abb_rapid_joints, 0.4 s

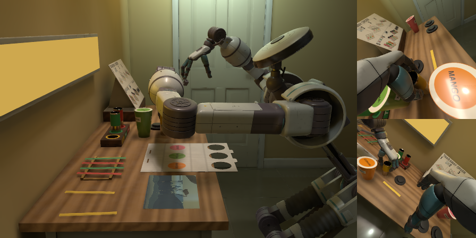R joints 143 100 -63 121 -78 92 -166, 479 -519 1111, 0 0 -100, 98 17 0, 119, tips 21 -14 152, 30 130 154, 6 130 155. L joints 129 13 -79 99 86 -65 13, 653 -259 940, 0 0 -100, -27 96 0, 50, tips 21 -23 153, 34 -94 154, 9 -93 154. Torso joints 248. Base. Camera 578 1408 1359, 0 -97 -25, -100 0 -1
T_ROB_R: MoveAbsJ [143.1,100.4,-62.7,120.7,-77.8,91.6,-166.4], vmax, fine, tool0;
T_ROB_R: g_MoveTo 119.0;
T_ROB_R: Set_thumb [21.3,-13.6,151.9];
T_ROB_R: Set_index [29.9,129.6,153.6];
T_ROB_R: Set_middle [5.8,130.3,154.5];
T_ROB_L: MoveAbsJ [129.4,13.3,-78.9,99.1,85.9,-65.0,12.8], vmax, fine, tool0;
T_ROB_L: g_MoveTo 50.0;
T_ROB_L: Set_thumb [21.3,-23.2,152.9];
T_ROB_L: Set_index [33.7,-93.8,154.5];
T_ROB_L: Set_middle [8.8,-93.4,154.0];
Set_torso [247.8];
Set_base [0.0,0.0,0.0];

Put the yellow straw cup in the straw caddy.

T_ROB_R: Set_thumb [21.2,-13.5,151.9];
T_ROB_R: Set_index [30.0,129.5,153.6];
T_ROB_R: Set_middle [5.7,130.2,154.5];
T_ROB_L: g_MoveTo 41.7;
T_ROB_L: Set_thumb [21.3,-27.2,152.9];
T_ROB_L: Set_index [33.7,-88.8,154.5];
T_ROB_L: Set_middle [8.8,-89.4,154.1];
Set_base [0.1,0.0,0.0];
